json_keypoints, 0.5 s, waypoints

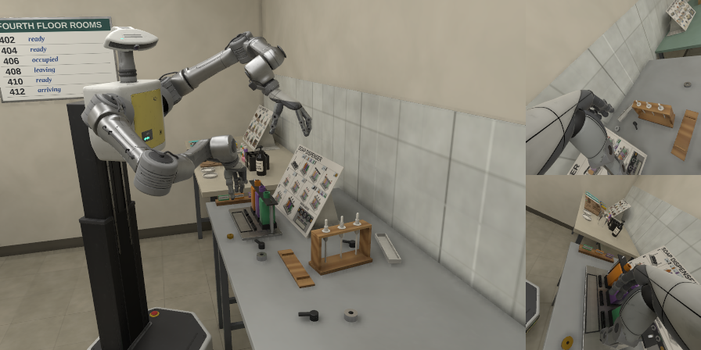R 458 -9 1024, 3 0 -100, 5 100 0, 62, tips 12 12 134, 26 90 136, 7 90 135, -11 43 71. L 673 -43 1269, 0 0 -100, -100 0 0, 104, tips 9 10 133, 25 -112 135, 6 -113 135, -11 -113 131. Base. Camera 941 -1422 1550, -24 92 -30, 97 25 -3
{"right": {"points": [454.0, -9.7, 1143.6, 455.6, -50.1, 1023.5, 459.9, 31.5, 1023.8], "thumb": [12.2, 11.8, 134.0], "index": [26.0, 89.5, 135.6], "middle": [6.9, 89.9, 135.2], "ring": [-10.8, 43.1, 70.9]}, "left": {"points": [673.0, -42.8, 1389.0, 610.7, -42.6, 1269.3, 734.4, -42.8, 1268.8], "thumb": [8.8, 9.9, 133.1], "index": [24.9, -112.5, 134.8], "middle": [6.5, -112.5, 135.3], "ring": [-11.4, -113.2, 131.3]}, "base": [0.0, 0.0, 0.000]}

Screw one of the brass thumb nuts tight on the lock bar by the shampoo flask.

{"right": {"points": [442.1, -51.0, 1024.6, 451.6, -90.8, 904.6, 433.4, -11.2, 904.6], "thumb": [11.9, 11.6, 134.0], "index": [26.0, 89.7, 135.6], "middle": [7.0, 90.0, 135.2], "ring": [-10.7, 43.0, 71.0]}, "left": {"points": [673.4, -42.5, 1388.8, 611.1, -42.5, 1269.1, 734.8, -42.6, 1268.6]}}
